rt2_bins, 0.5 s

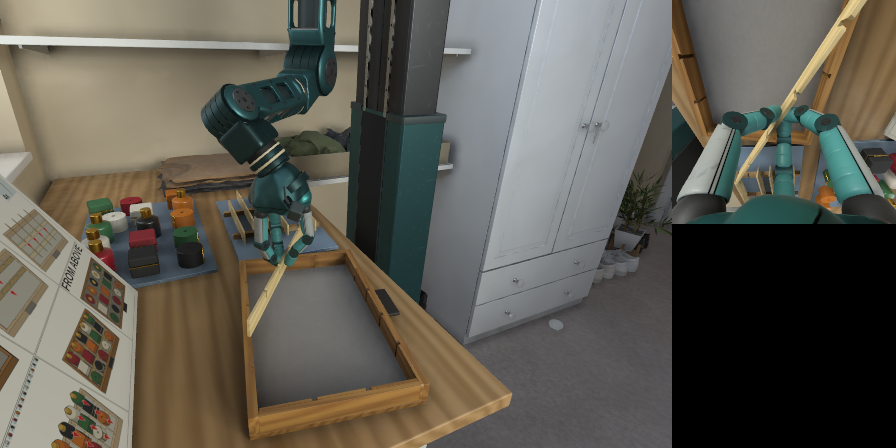R 222 217 853, 1 0 -100, 84 -54 1, 0, tips 0 -12 153, 6 3 152, -6 3 152. Base. Camera 382 768 1179, -39 -82 -42, -91 42 3

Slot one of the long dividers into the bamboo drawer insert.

0 95 183 120 128 128 191 244 128 128 128 128 128 128 128 128 128 128 128 128
